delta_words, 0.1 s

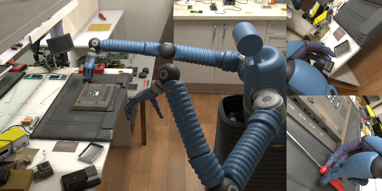R -379 904 1713, -13 99 4, -28 0 -96, 15, tips 14 27 144, 23 57 142, 6 58 142, -9 32 68. L -10 729 1028, 0 100 0, 99 0 -10, 116, tips 15 27 139, 23 -111 142, 6 -111 142, -10 -112 137. Camera 952, -1 52 85, 100 3 0

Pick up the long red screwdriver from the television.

R down 1 close 15t502525498i498488495m500488494r500500496 L right 0
